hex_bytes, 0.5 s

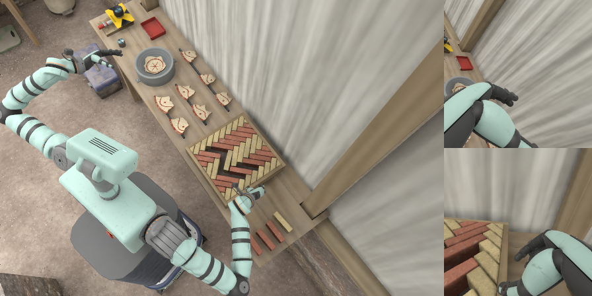R 137 1441 445, -11 81 57, 98 1 17, 24, tips 13 14 105, 13 65 106, 5 37 62. L -394 1021 802, 99 10 -11, -6 -38 -92, 81, tips 13 10 103, 18 -89 104, 3 -89 105. Base. Camera 2343, 0 92 40, 100 0 0

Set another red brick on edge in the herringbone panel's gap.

3B097F4E69B882957DB22800800800800800800800800800800808800800800800000800800800800800800800800800800800800
